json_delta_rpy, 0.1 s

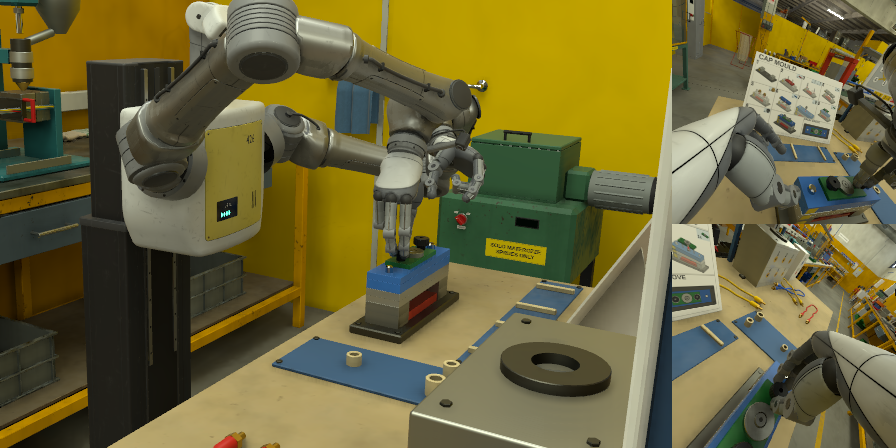R 546 -192 130, 0 0 -100, 9 -100 0, 17, tips 16 33 134, 26 66 136, 7 66 135, -11 46 60. L 561 19 180, -1 -81 -58, -100 2 0, 30, tips 13 -18 134, 16 -83 135, 7 -47 80, -11 -43 71. Base. Camera 963 -1408 484, -39 89 -24, 91 41 3

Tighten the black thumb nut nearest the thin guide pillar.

{"right": {"position": {"x": -0.3, "y": 0.4, "z": 0.5}, "rotation": {"roll": 0.0, "pitch": -0.1, "yaw": -11.8}, "grip": 0.02}}
